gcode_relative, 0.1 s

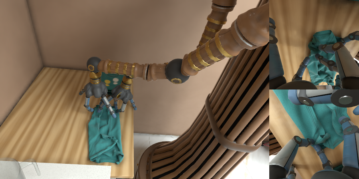R 516 -68 15, 20 18 -96, 50 -86 -5, 1, tips 0 -12 174, 115 0 177, 0 9 173, -136 -1 166. L 633 -30 59, -3 6 -100, -53 -84 -4, 51, tips 0 36 179, 146 0 157, 0 -35 179, -146 0 158. Camera 410 694 827, 1 -77 -63, -99 -11 12

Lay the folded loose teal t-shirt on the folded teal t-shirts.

T1 G91 G1 X0.0 Y0.0 Z0.0 A0.0 B0.0 C0.0 S0.0
T2 G91 G1 X-0.3 Y-0.4 Z-5.6 A0.0 B0.0 C0.0 S51.5
